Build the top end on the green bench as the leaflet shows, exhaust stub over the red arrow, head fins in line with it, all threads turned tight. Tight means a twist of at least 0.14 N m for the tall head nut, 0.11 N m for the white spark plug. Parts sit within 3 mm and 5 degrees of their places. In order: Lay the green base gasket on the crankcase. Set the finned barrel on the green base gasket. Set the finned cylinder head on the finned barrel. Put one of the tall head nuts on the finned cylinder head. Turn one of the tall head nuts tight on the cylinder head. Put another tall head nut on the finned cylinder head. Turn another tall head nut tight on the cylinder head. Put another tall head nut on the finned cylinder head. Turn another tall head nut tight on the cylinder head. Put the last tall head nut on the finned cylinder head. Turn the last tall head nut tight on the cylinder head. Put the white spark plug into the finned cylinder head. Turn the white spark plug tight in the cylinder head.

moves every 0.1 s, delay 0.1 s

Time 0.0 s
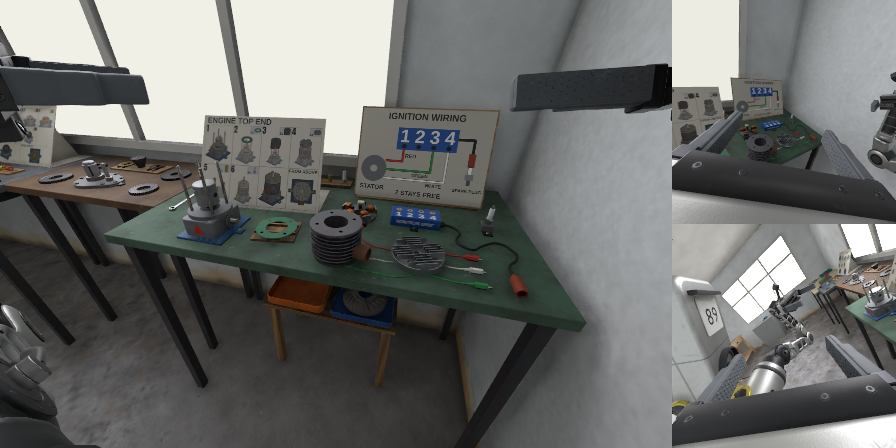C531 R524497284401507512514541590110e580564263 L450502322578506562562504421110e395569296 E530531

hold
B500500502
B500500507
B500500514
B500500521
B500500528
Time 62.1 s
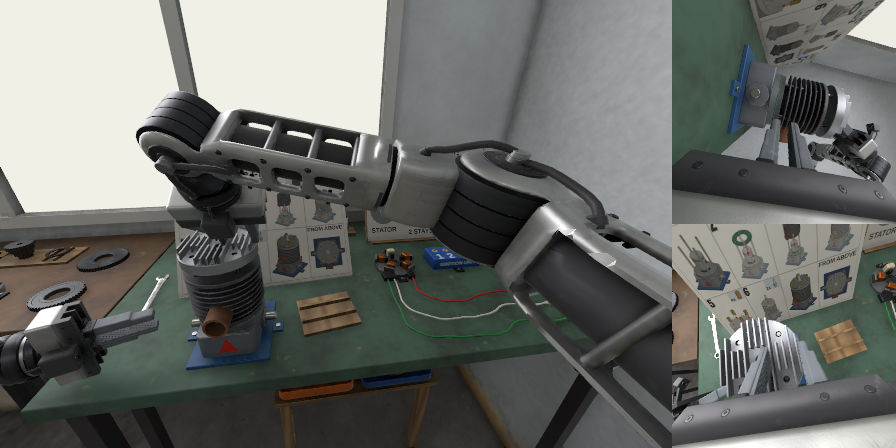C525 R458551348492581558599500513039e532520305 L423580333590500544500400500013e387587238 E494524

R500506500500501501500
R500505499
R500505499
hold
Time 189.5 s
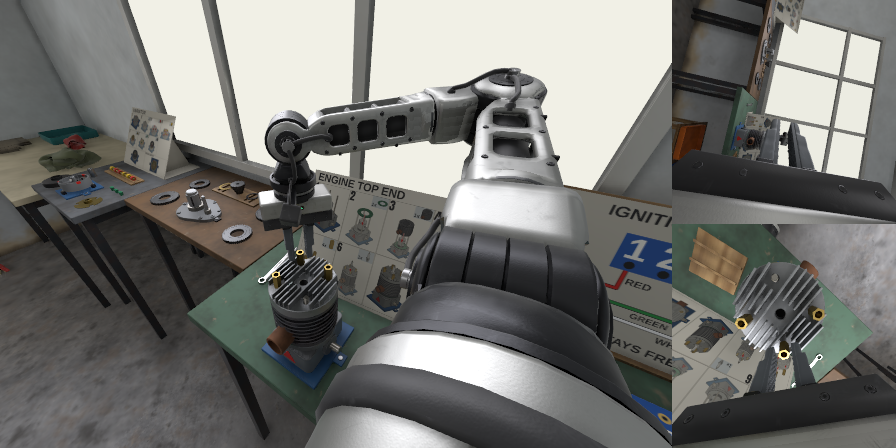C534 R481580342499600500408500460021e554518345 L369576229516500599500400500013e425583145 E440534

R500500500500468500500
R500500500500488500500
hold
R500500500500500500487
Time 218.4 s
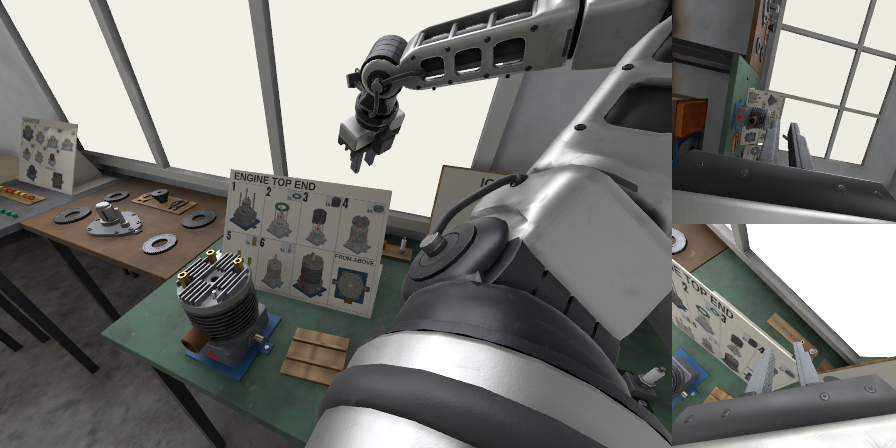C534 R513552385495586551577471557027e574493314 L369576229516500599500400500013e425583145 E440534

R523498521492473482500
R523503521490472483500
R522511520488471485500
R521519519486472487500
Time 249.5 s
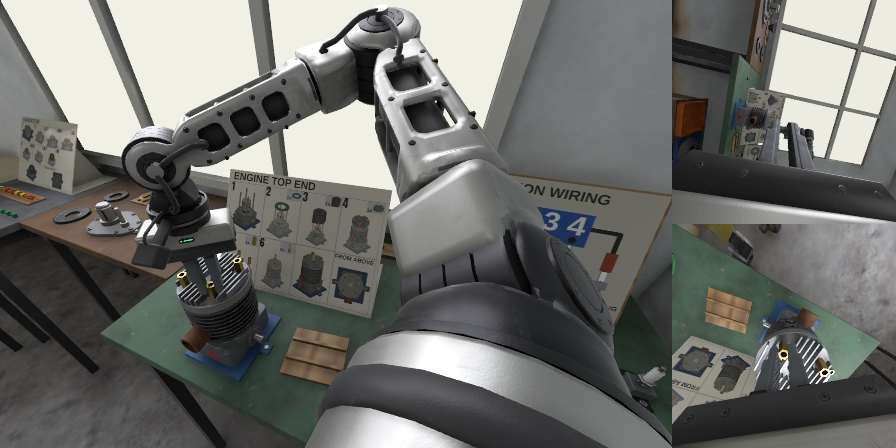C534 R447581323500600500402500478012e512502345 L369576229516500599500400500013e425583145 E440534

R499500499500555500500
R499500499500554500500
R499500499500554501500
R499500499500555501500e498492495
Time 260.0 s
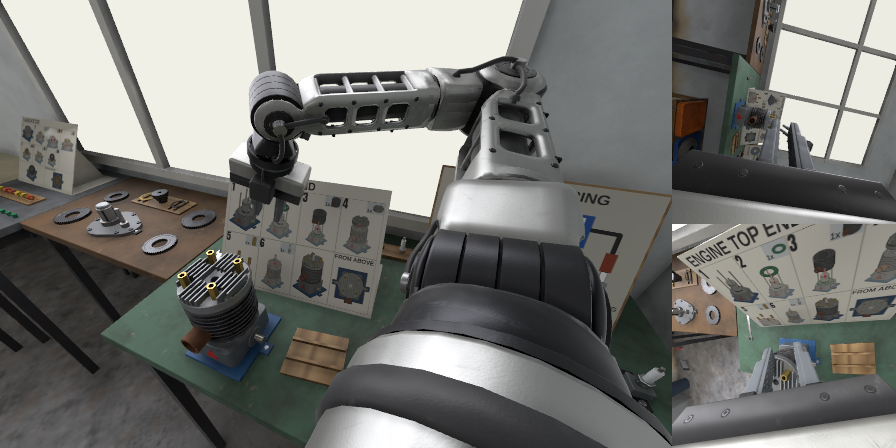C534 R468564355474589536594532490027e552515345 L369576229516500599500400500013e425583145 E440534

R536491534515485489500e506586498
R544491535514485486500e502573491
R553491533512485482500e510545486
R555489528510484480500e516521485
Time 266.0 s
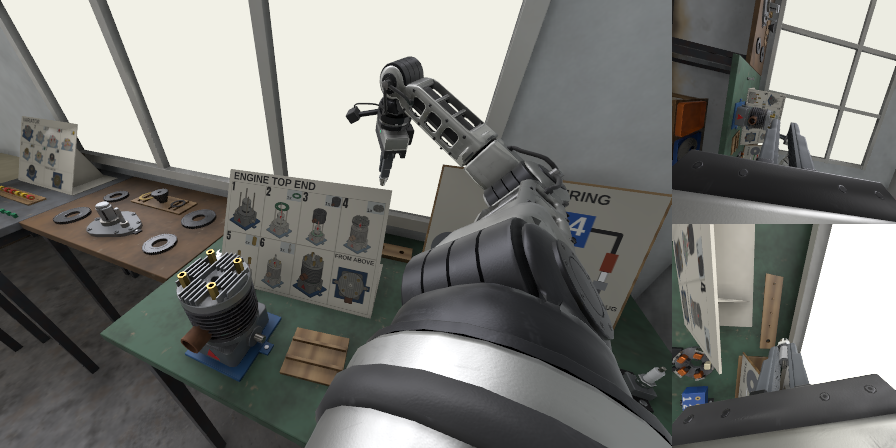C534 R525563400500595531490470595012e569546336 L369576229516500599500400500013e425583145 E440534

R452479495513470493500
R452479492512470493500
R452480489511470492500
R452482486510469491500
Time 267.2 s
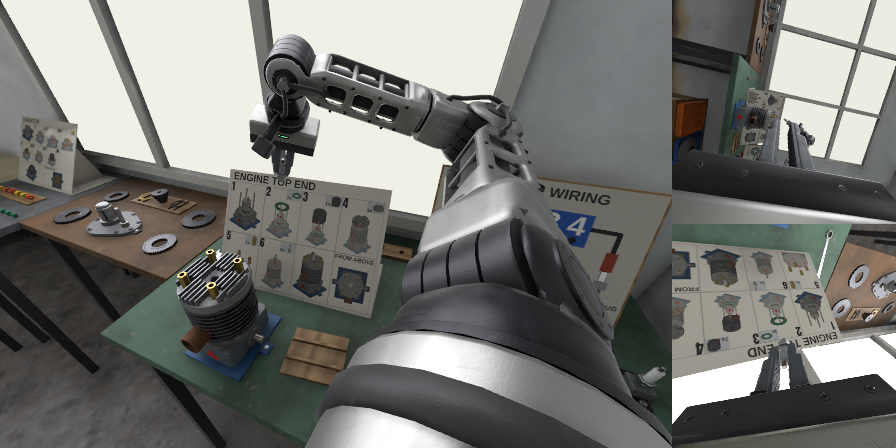C534 R468553377476587544403478492012e551527347 L369576229516500599500400500013e425583145 E440534

R470510459497469487500
R472510458495470487500
R475510458493471486500
R477510457493471485500e466473499
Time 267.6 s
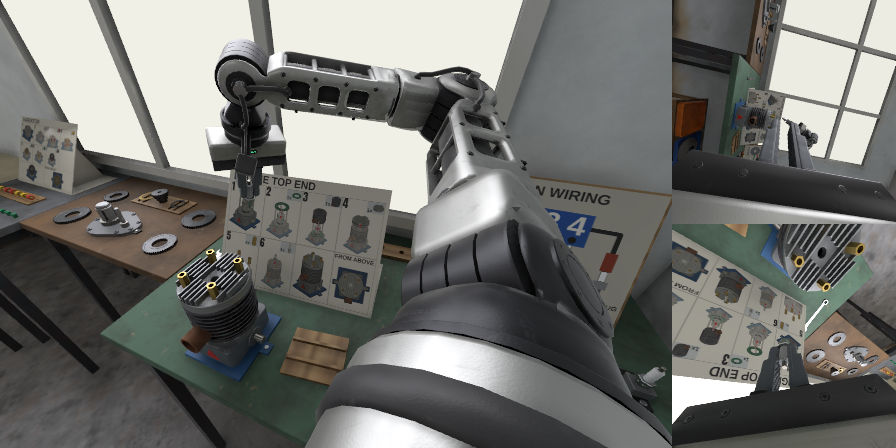C534 R455558359478593528413494451012e540518349 L369576229516500599500400500013e425583145 E440534

R479510458492471485500
R481509460491473486500
R484508464490477488500e465482494
R487506470492481490500
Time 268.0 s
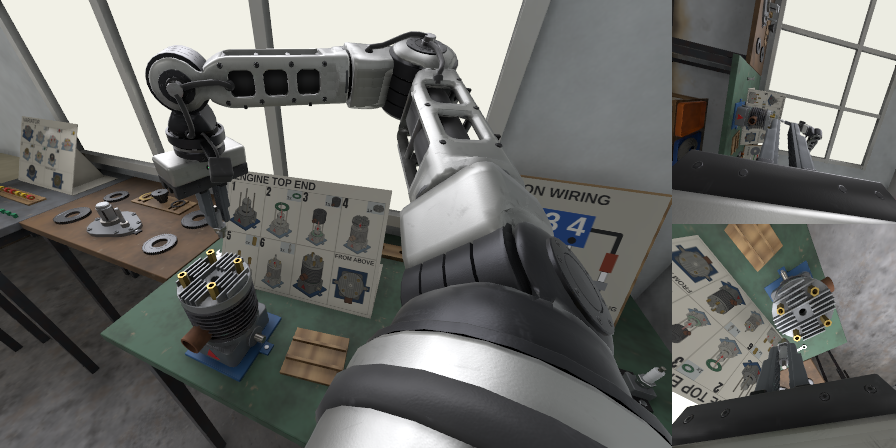C534 R446562342491599509440502420012e524509349 L369576229516500599500400500013e425583145 E440534

R492508479494486493500
R495511487496491496500
R497513494498496498500
R499513498499499499500e496500499
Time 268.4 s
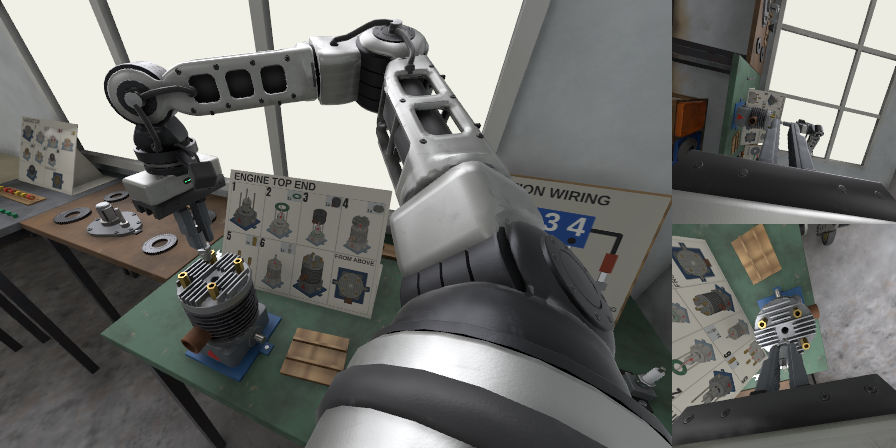C534 R443566333500600501456500410012e514505347 L369576229516500599500400500013e425583145 E440534

R500508500e500498499
hold
hold
hold
R500500500
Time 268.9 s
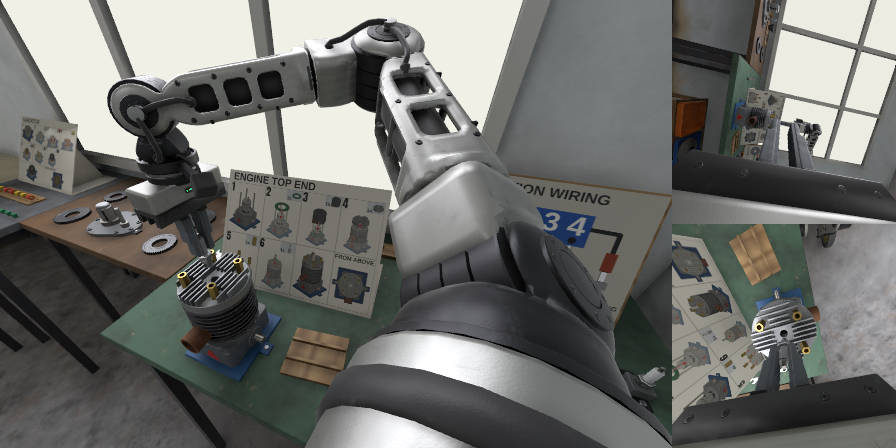C534 R443569333500600500456500410012e513505347 L369576229516500599500400500013e425583145 E440534

R500502500
R501505500
R501506500
R501506500
R500506500
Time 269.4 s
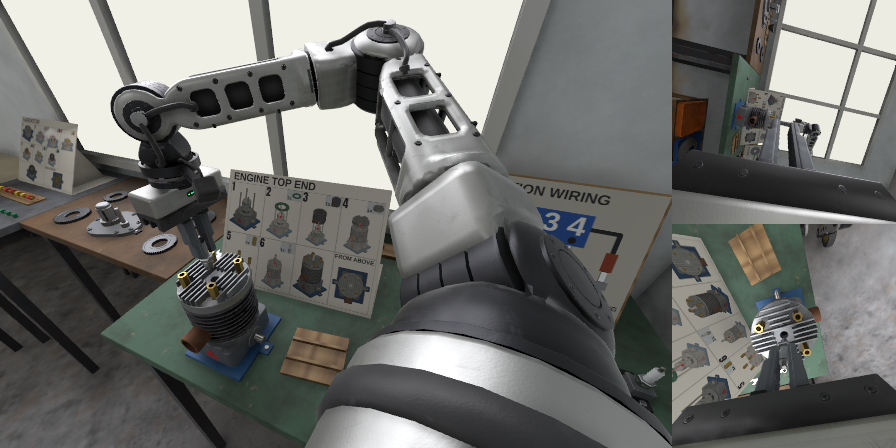C534 R443571333500600500456500410012e513506347 L369576229516500599500400500013e425583145 E440534

R500506500
R500506500
R501505499
R501505500e500498499
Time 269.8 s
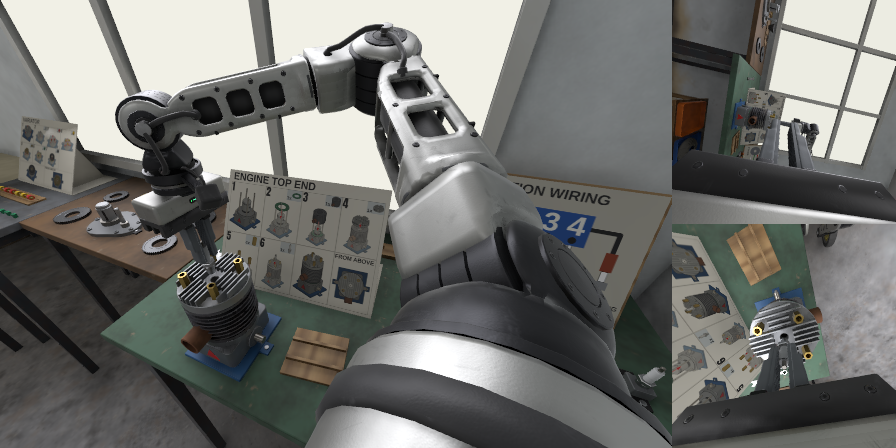C534 R443573333500600500456500410012e513506347 L369576229516500599500400500013e425583145 E440534

R500506500e500497499
R499506500e499498499
R500506500e499498499
R500505500
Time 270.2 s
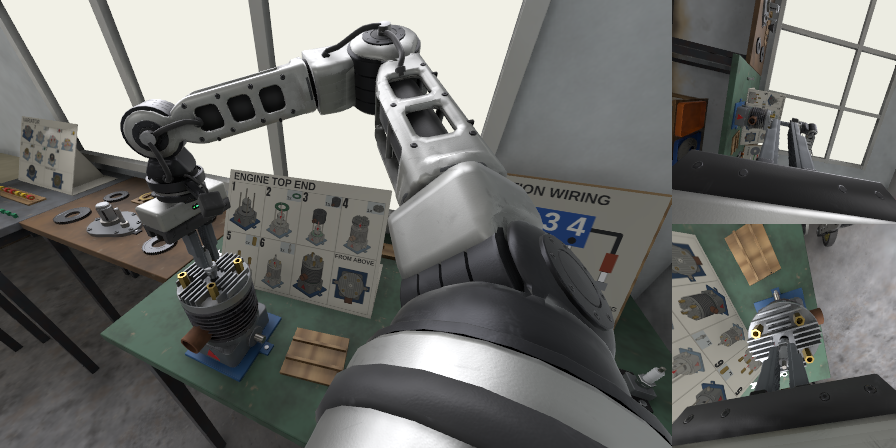C534 R443576333500600500456500410012e513506347 L369576229516500599500400500013e425583145 E440534

R500505500
R500506500
R500506500
R500506500
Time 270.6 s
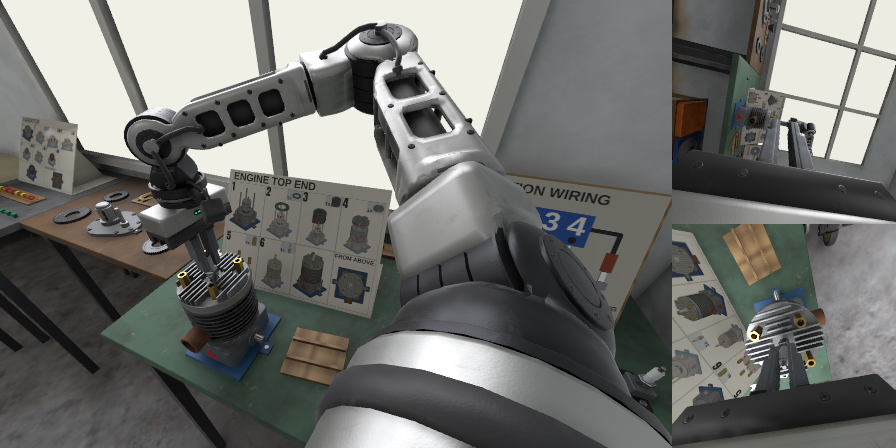C534 R443578333500600500456500410012e512506347 L369576229516500599500400500013e425583145 E440534

R500505500
R500500500
hold
hold
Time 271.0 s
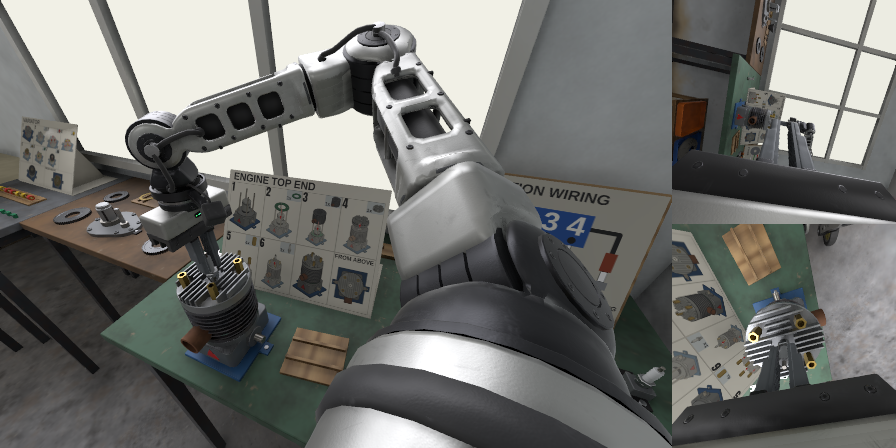C534 R443579333500600500456500410012e512506347 L369576229516500599500400500013e425583145 E440534

hold
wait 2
R500500500500522501500
R500500500500545501500
R499500500500555500500
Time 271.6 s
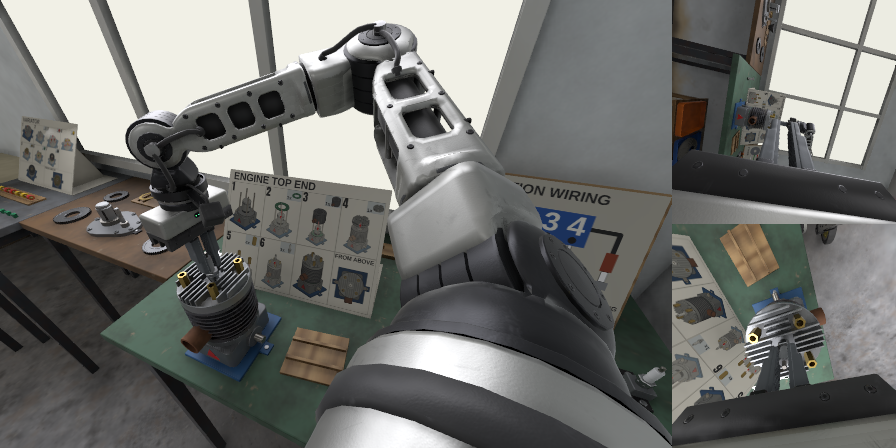C534 R443579333500600500446500416012e512505346 L369576229516500599500400500013e425583145 E440534

R499500500500555500500e498494497
R499500500500555500500
R499500500500555500500
R499500500500556500500
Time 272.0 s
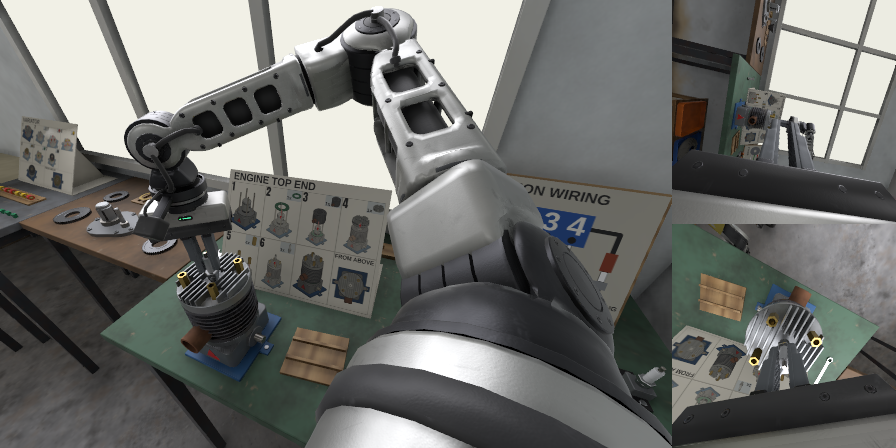C534 R443579333500600500402500481012e511502345 L369576229516500599500400500013e425583145 E440534

R499500501500556501500
R499500501500555501500e498492495
R499500501500555500500
R500500501500556500500e499496497
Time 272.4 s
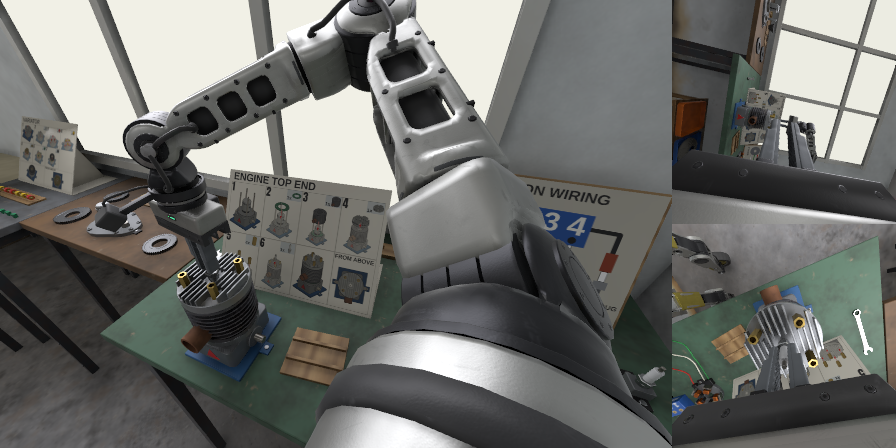C534 R443579333500600500419500558012e509498342 L369576229516500599500400500013e425583145 E440534

R500500501500555501500e501499500
R500500501500555501500e501502502
R500500501500555501500e501501501
R500500501500556501500e501499499
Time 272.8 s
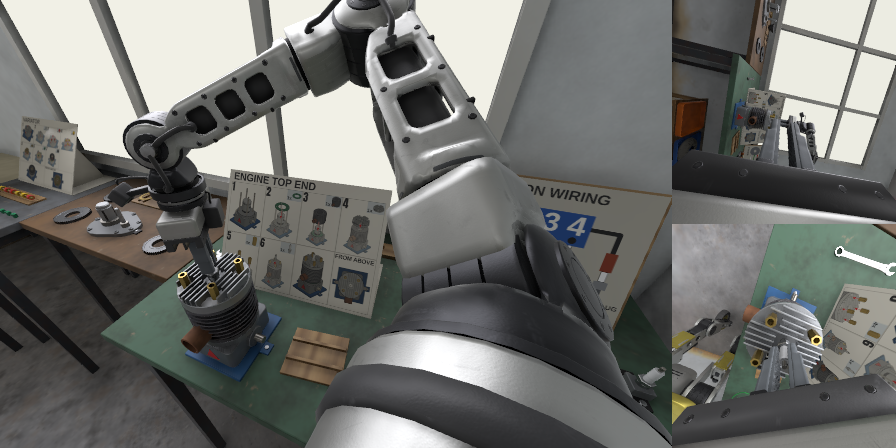C534 R443579333500600500487500599012e509497342 L369576229516500599500400500013e425583145 E440534

R500500501500556500500e501500500
R501500501500555500500e501499500
R501499501500555501500e502501501
R501499501500556500500
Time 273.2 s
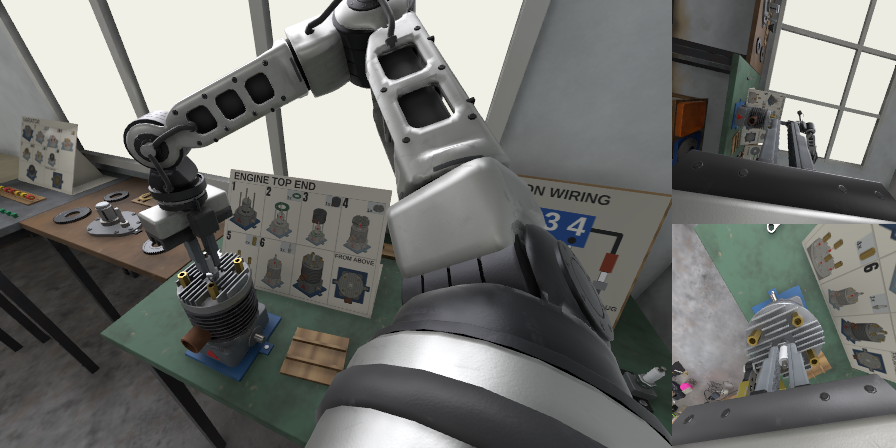C534 R443579334500600500563500578012e509497342 L369576229516500599500400500013e425583145 E440534

R501499501500556500500e501500500
R501499501500555500500e501500501
R501499500500555500500e502502502
R501499500500555500500
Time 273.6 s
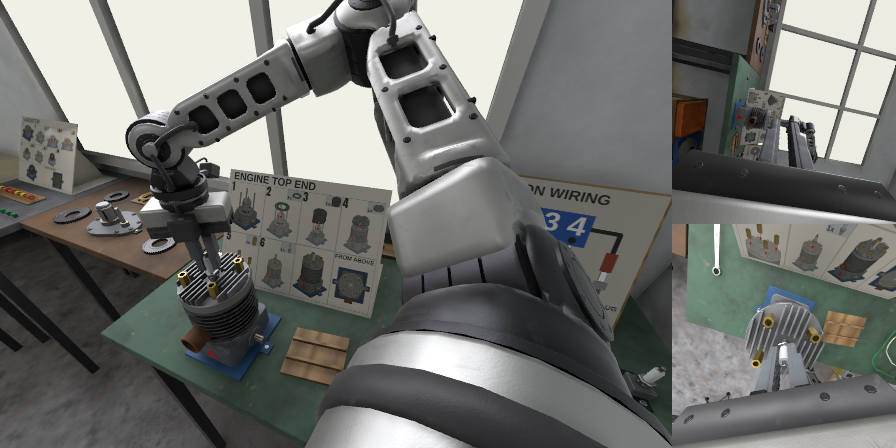C534 R443579334500600500600500507012e510497342 L369576229516500599500400500013e425583145 E440534

R501499500500556500500e501500500
R501499500500556501500e502501501
R501499500500552501510
R500499500500533500500
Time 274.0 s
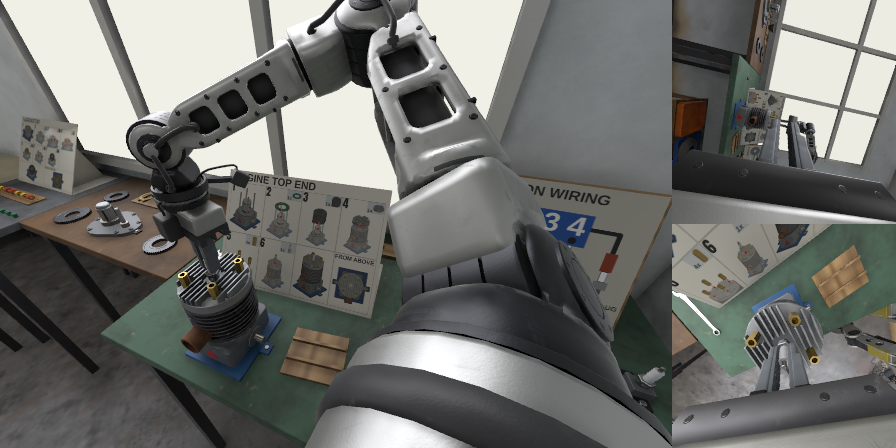C534 R443579334500600500574500432012e510497342 L369576229516500599500400500013e425583145 E440534

hold
hold
hold
hold
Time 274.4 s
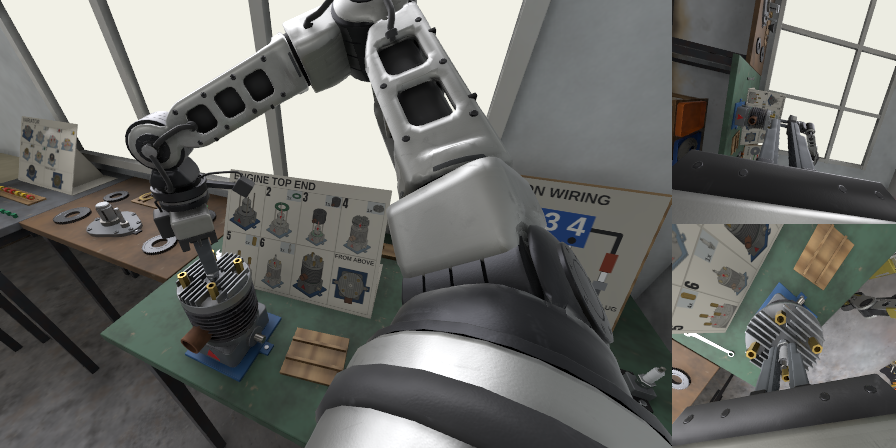C534 R443579333500600500551500414012e509495340 L369576229516500599500400500013e425583145 E440534

R501500500500500500500
hold
hold
hold
R500500500500477500500
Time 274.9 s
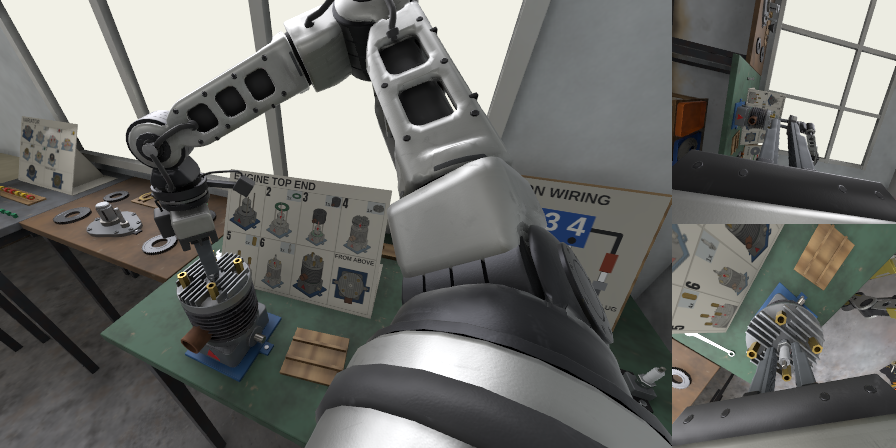C534 R443579334500600500551500414022e509495340 L369576229516500599500400500013e425583145 E440534

R499500499500454500500e503511507
R499501499500444500500
R500501500500443500500
R499500500500443500500e503511507
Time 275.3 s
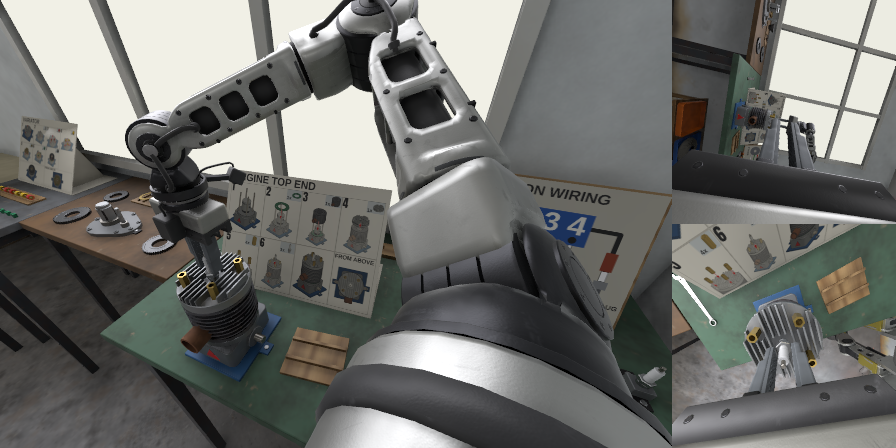C534 R443579333500600500592500461022e510498342 L369576229516500599500400500013e425583145 E440534

R500500500500444500500
R500500500500444500500
R500500500501443500500e502509504
R499500499501443500500
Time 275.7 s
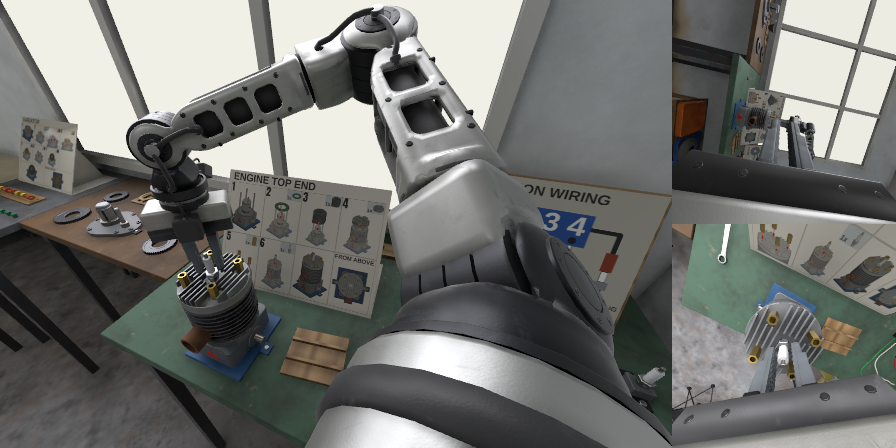C534 R443579333500600500591500542022e511502345 L369576229516500599500400500013e425583145 E440534

R500500500500443500500
R500500500500443500500e502508504
R500500500500444500500
R500500500500444500500e500499500
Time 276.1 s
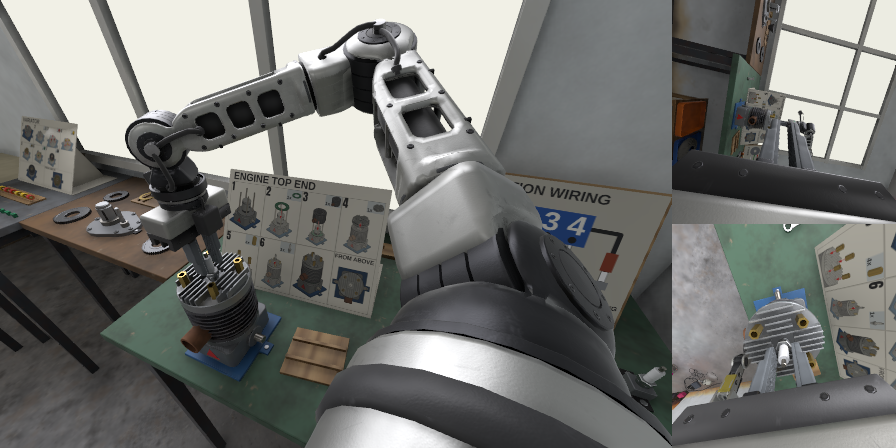C534 R443578333500600500529500596022e512505346 L369576229516500599500400500013e425583145 E440534

R500500500500443500500
R500500500500443500500
R500500500500443500500e500499499
R500500500500444500500
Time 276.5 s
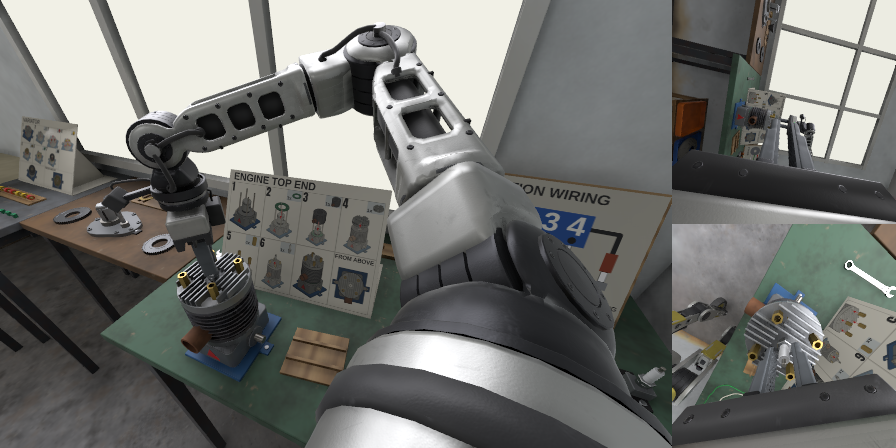C534 R443579333500600500449500586022e512506347 L369576229516500599500400500013e425583145 E440534

R500500500501444500500
R500500500501443500500e500498500
R500500500500443500500
R500500500500443500500
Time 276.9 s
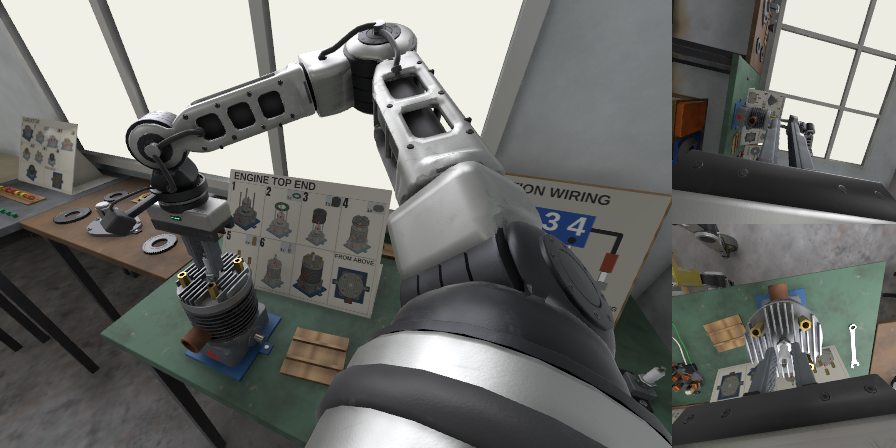C534 R443579333500600501402499520022e512506347 L369576229516500599500400500013e425583145 E440534

R500500500500443500500e500499499
R500500500500443499500
R500500500501444500500
R500500500500444500500
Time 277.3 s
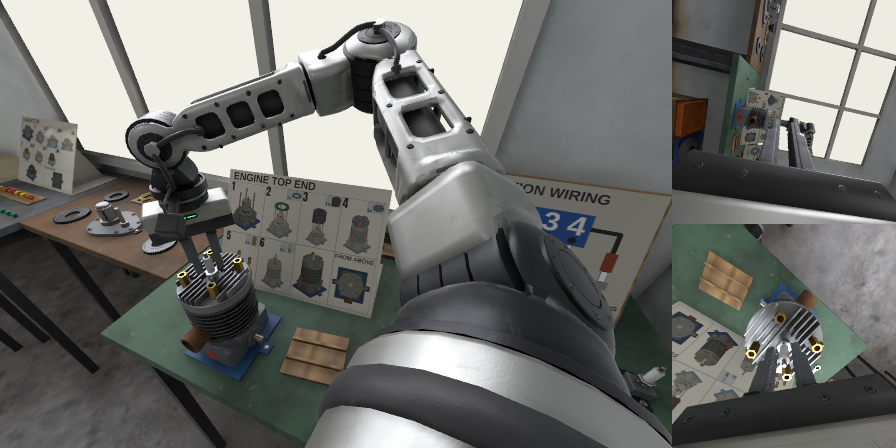C534 R443578333500600500419500441022e512505346 L369576229516500599500400500013e425583145 E440534

R500500500500447500500e499498499
R500500500500466500500
hold
R500500500500498500500
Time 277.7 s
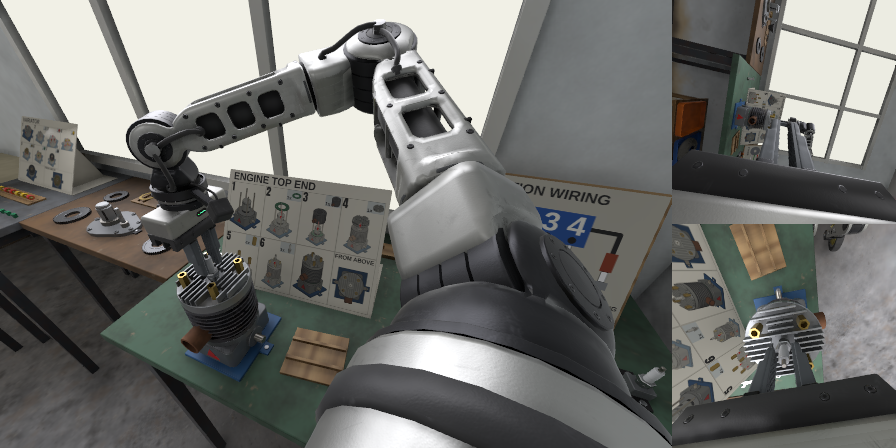C534 R443579333500600500468500405022e512505347 L369576229516500599500400500013e425583145 E440534

R500500501500500500486
hold
hold
hold
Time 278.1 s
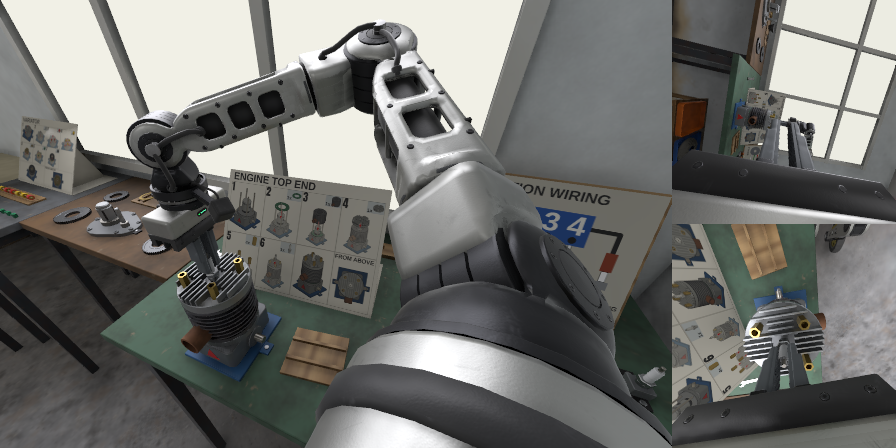C534 R443579333500600500468500405012e512506347 L369576229516500599500400500013e425583145 E440534

R500500500500504500500
R500500500500523500500
R500500500500544500500
R500500500500555500500
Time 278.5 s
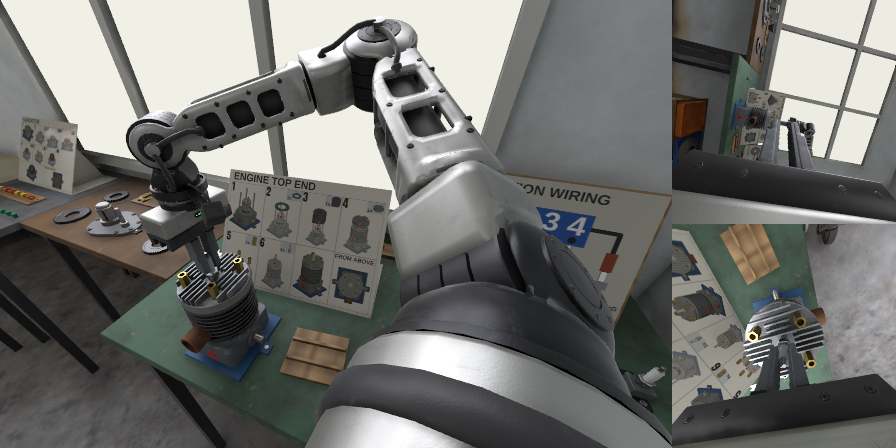C534 R443579333499600500447500415012e512505346 L369576229516500599500400500013e425583145 E440534

R500500500500557500500e498493496
R500500500500556500500
R500500500499556500500
R500500500499557500500
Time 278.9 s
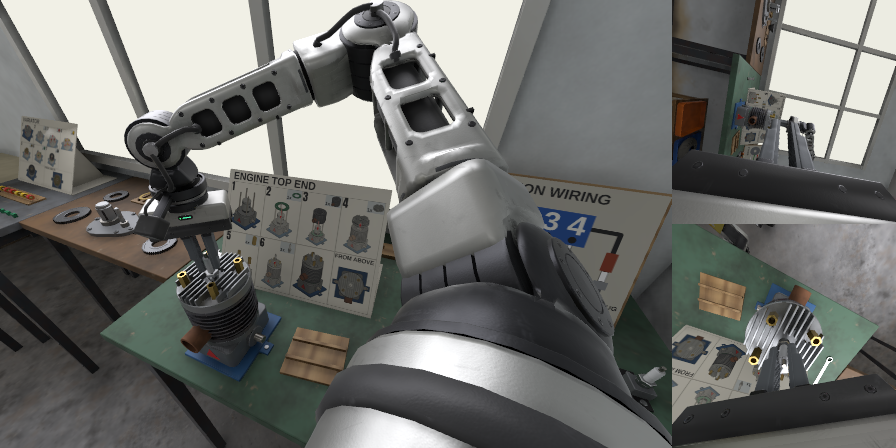C534 R443578333500600500402500481012e511501344 L369576229516500599500400500013e425583145 E440534

R500500500500557500500
R500500500500557500500e498491495
R500500500500557500500e500497499
R500500500500557500500e500499500
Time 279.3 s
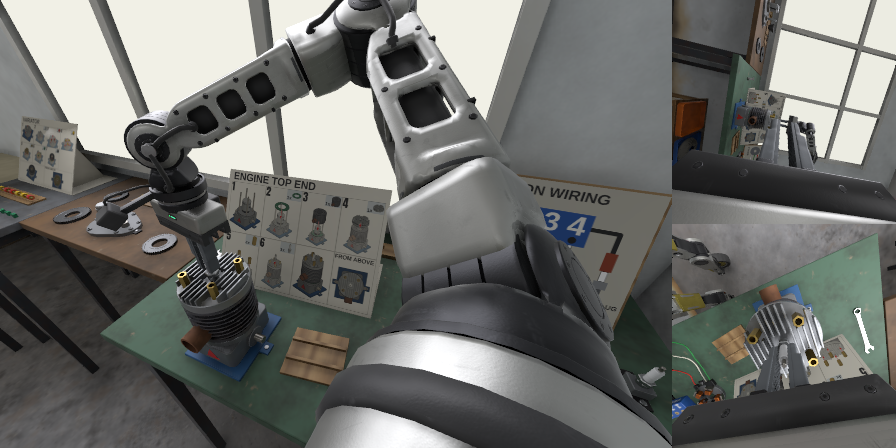C534 R443579333500600500420500560012e509497342 L369576229516500599500400500013e425583145 E440534

R500500500500556501500e501501500
R500500500500556501500e501500500
R500500500500557500500e500498499
R500500500500557500500e500499500
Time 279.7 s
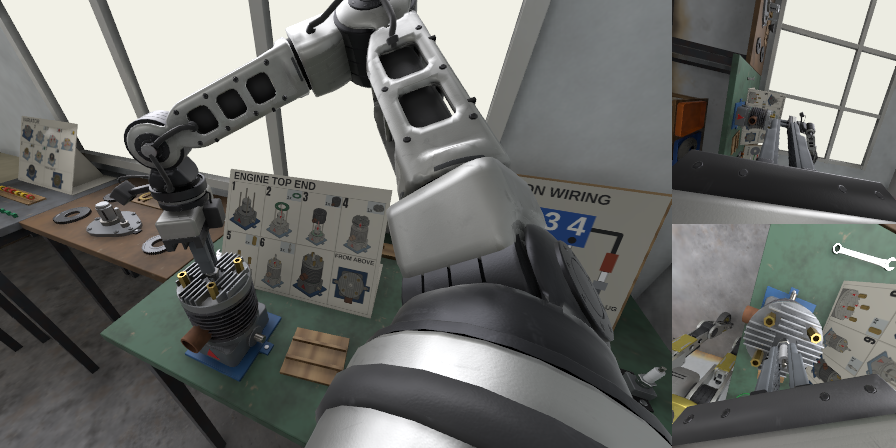C534 R443579333500600500491500600012e510497342 L369576229516500599500400500013e425583145 E440534

R500500500500557500500e501499500
R500500500500557500500e501501501
R500500500500557500500e501500500
R500500500500557501500e501501501
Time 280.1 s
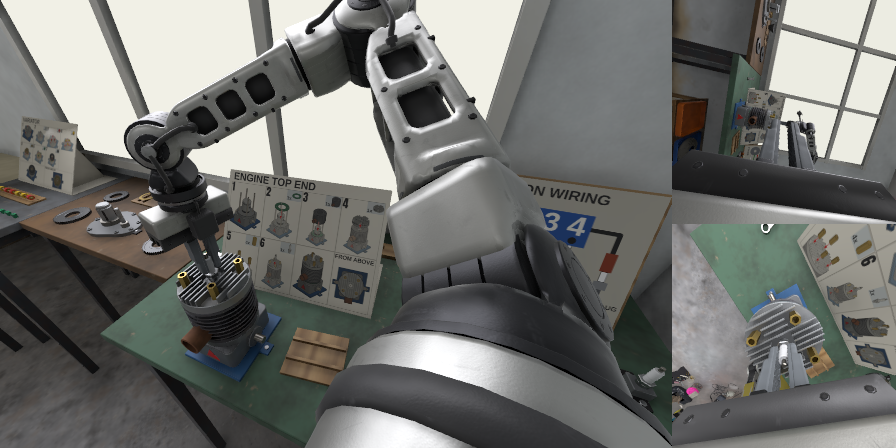C534 R443579333500600500568500574012e509497342 L369576229516500599500400500013e425583145 E440534

R500500500500557500500e501499500
R500500500500556500500e501501501
R500500500500556500500
R500500500499557501500e501500500
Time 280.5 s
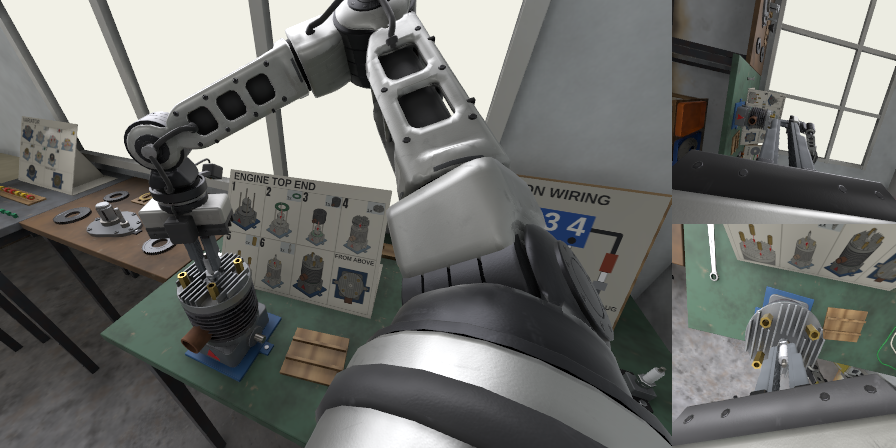C534 R443579333500600501600500500012e509497342 L369576229516500599500400500013e425583145 E440534

R500500500500557501500e501500500
R500500500500557500500
R500500500499553500510
R500500500500534500500
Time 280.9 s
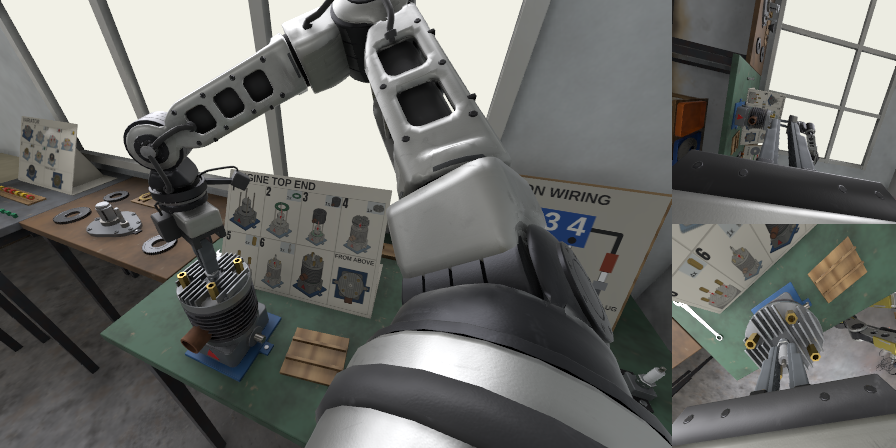C534 R443579333500600500567500426012e509495341 L369576229516500599500400500013e425583145 E440534

hold
R501500500500502500500
hold
R500500500
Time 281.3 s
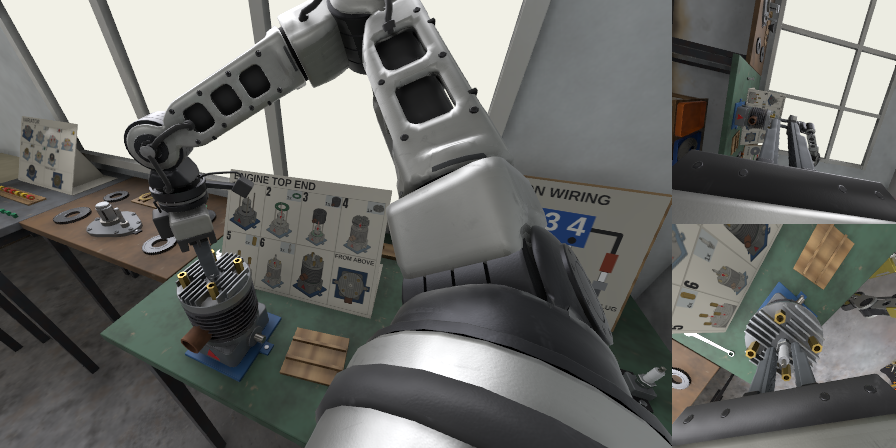C534 R443579333500600500551500414022e508493339 L369576229516500599500400500013e425583145 E440534

hold
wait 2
R500500500500477500500
R500500500500453500500e505512509
R500501501500444500500
